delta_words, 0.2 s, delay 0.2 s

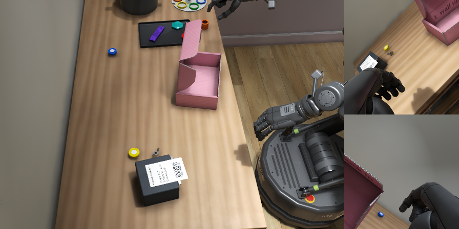R 163 821 1144, -64 76 -11, -75 -65 -9, 26, tips 15 18 124, 16 75 125, 6 43 73, -10 40 65, -22 40 59. L 308 890 650, 0 100 0, 99 0 -14, 60, tips 15 -9 124, 21 -84 125, 4 -84 125, -13 -85 122, -27 -87 109. Base. Camera 1836, 0 78 63, 100 0 0

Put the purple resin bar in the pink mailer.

R left 40 down 45 away 81 tipnear 2 cw 11 tipright 14 open 3t500498500i500502500m500500500r500500500l500500501 L right 0 open 1t500500500i500500500m500500500r500500500l500500500
